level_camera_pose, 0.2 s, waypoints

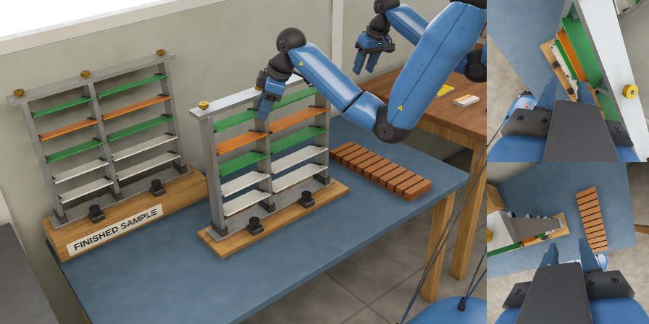R 347 620 1544, -22 95 20, 88 10 46, 42. L 8 609 1263, -37 91 20, 6 -19 98, 42. Base. Camera 1074, -4 52 85, 100 7 0
R587655636478595520588510546042 L502652566463591520506481598042 B500500500

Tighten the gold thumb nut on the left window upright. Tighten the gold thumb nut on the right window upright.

R582651636478595520574503567042 L490645566467593515484479596042
